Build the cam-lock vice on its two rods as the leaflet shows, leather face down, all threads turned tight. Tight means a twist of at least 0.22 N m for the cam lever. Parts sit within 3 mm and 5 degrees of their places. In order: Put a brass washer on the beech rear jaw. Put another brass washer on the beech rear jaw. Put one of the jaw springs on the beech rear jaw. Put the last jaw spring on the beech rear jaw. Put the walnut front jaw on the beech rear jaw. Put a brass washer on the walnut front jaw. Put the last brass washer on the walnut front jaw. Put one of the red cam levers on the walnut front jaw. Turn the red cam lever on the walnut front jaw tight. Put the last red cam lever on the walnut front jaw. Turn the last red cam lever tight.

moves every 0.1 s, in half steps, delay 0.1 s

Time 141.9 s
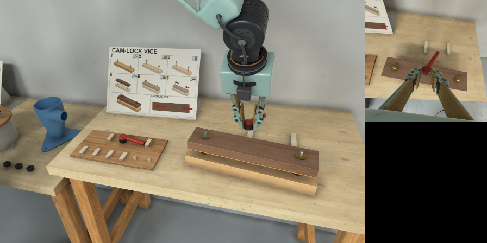C533 R552621429519592534592496461029e439476398

R620506461523556485500
R617514463519546488500
R601524469513530491500
R578532477509518491500
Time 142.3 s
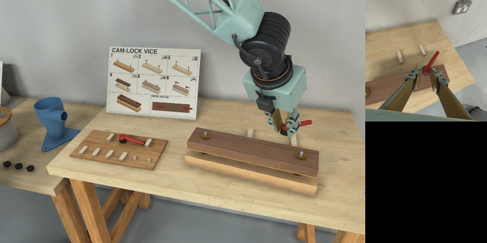C533 R576622420537586536570500428029e445486392

R545534489
R520530496
R504518500
hold
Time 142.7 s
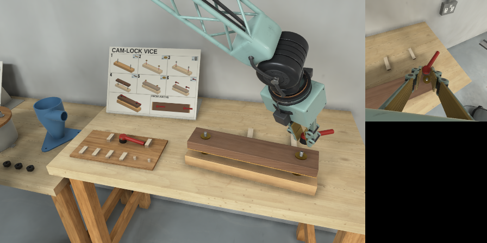C533 R587628417542583536564501423029e450497390

hold
hold
hold
hold
